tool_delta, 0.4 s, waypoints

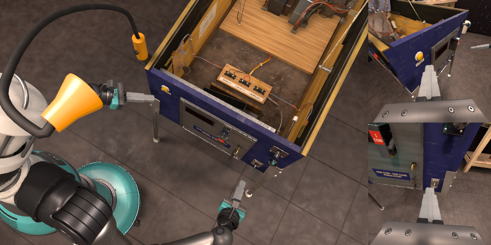R 213 1053 132, 42 51 75, 88 -1 -48, 0. L -109 919 407, 89 44 12, 16 -5 -99, 0. Camera 1695, 1 94 33, 100 -1 0

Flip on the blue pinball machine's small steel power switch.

R442513574478502514501 L503505522503499506500
